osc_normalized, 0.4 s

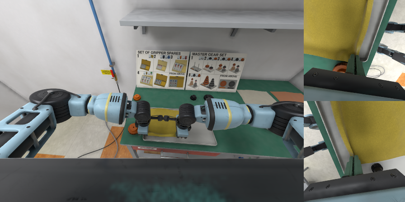R 365 -151 845, 0 0 -100, 100 -7 0, 3. L 375 40 852, 0 -1 -100, -100 9 0, 3. Base. Head 0 49. Camera 116 0 1420, 66 0 -75, 0 -100 0

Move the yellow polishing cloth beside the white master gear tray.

[0.000, 0.000, 0.000, 0.000, 0.000, 0.000, 0.90, 0.000, 0.000, 0.000, 0.000, 0.000, 0.000, 0.90, 0.000, 0.000, 0.000, 0.000, 0.000]
